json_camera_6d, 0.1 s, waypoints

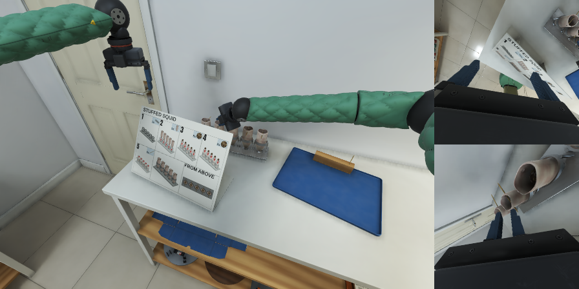R 14 -108 892, -40 9 91, 37 93 6, 19. L -298 -208 675, 0 77 63, 100 0 0, 110. Base. Camera 642, 0 -77 -63
{"right": {"position": [0.014, -0.108, 0.892], "rotation": [0.842, -0.360, 0.402, 0.366, 0.928, 0.064], "gripper": 0.019}, "left": {"position": [-0.298, -0.208, 0.675], "rotation": [0.001, -0.633, 0.774, 1.000, 0.001, 0.000], "gripper": 0.110}, "base": [0.000, 0.000, 0.000]}

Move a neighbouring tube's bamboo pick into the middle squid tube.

{"right": {"position": [0.011, -0.102, 0.890], "rotation": [0.740, -0.508, 0.440, 0.426, 0.861, 0.278], "gripper": 0.016}, "left": {"position": [-0.298, -0.208, 0.676], "rotation": [0.001, -0.633, 0.774, 1.000, 0.002, 0.001], "gripper": 0.110}, "base": [0.000, 0.000, -0.001]}
